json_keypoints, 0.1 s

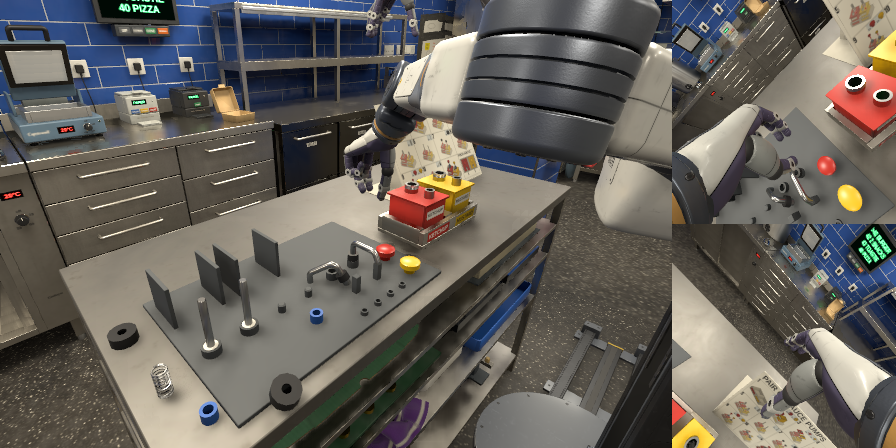R 623 -125 445, 0 0 -100, 100 0 0, 96, tips 15 -12 123, 21 106 124, 4 106 125, -13 107 122, -28 104 102. L 513 180 160, -1 -2 -100, -89 46 0, 33, tips 15 -23 124, 24 -70 126, 6 -70 125, -10 -40 66, -21 -39 59. Base. Camera 233 792 421, 46 -77 -45, -86 -51 0
{"right": {"points": [622.8, -124.7, 564.8, 564.8, -124.7, 444.8, 680.8, -124.6, 444.8], "thumb": [14.9, -12.0, 123.1], "index": [21.1, 105.6, 124.2], "middle": [3.9, 106.3, 125.3], "ring": [-12.5, 106.7, 121.6], "little": [-28.1, 104.4, 102.2]}, "left": {"points": [513.5, 182.5, 280.5, 489.3, 192.6, 160.4, 536.0, 168.4, 160.5], "thumb": [14.7, -22.9, 124.3], "index": [23.6, -70.5, 125.5], "middle": [6.4, -70.5, 125.0], "ring": [-9.6, -40.3, 65.8], "little": [-21.1, -39.1, 59.2]}, "base": [0.0, 0.0, 0.000]}

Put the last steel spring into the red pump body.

{"right": {"points": [622.8, -124.9, 565.0, 564.7, -124.9, 445.0, 680.7, -124.9, 445.0]}, "left": {"points": [526.7, 251.5, 278.1, 502.0, 260.2, 158.1, 550.6, 239.7, 158.2], "thumb": [14.8, -22.9, 124.3], "middle": [6.3, -71.3, 125.1], "ring": [-9.7, -40.5, 65.2], "little": [-20.8, -39.2, 59.3]}}
